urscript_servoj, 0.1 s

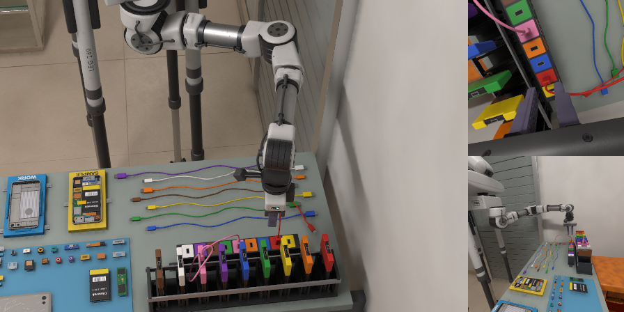R joints -60 99 92 87 -99 -86 -97, 796 159 172, 4 -1 -100, -94 33 -4, 23. Torso joints 665. Base. Camera 1721 -283 1624, -60 22 -77, 31 95 3
servoj([-1.0458, 1.7284, 1.6099, 1.5099, -1.7250, -1.5006, -1.6880])
rq_move(202)
set_torso([0.665])
set_base([0.000, 0.000, 0.0000])

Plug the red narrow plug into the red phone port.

servoj([-1.1727, 1.7230, 1.5538, 1.6618, -1.6771, -1.4443, -1.3455])
rq_move(212)
set_base([0.000, 0.000, 0.0003])
